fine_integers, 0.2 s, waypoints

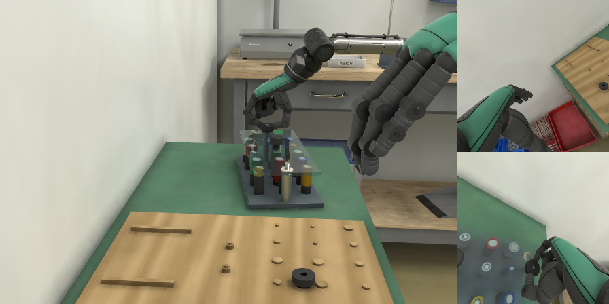R 526 -480 898, 0 -1 -100, 94 -35 0, 16, tips 19 26 107, 17 68 108, 7 45 62, -10 42 56, -22 41 51. L 441 294 1094, 0 1 -100, -100 1 0, 96, tips 15 12 123, 21 -106 124, 4 -106 125, -13 -107 122, -28 -104 102. Base. Camera 603 703 1227, 1 -95 -31, -100 -1 1
52580,-48043,89756,25773,17830,-137,1581,1860,2566,10660,1705,6750,10841,661,4544,6236,-1036,4201,5635,-2171,4147,5140,44051,29430,109441,-22111,22275,107,9600,1509,1199,12309,2108,-10567,12423,399,-10621,12530,-1252,-10688,12155,-2812,-10439,10221,0,0,0

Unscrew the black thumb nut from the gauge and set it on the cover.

52628,-47931,89753,21251,23041,-163,85,1881,4162,9928,2050,4986,9937,665,4472,6318,-1058,4227,5606,-2092,4047,5196,44039,29452,109389,-22222,22216,6,9600,1509,1199,12309,2108,-10566,12423,399,-10620,12530,-1252,-10688,12155,-2812,-10439,10221,-22,10,8
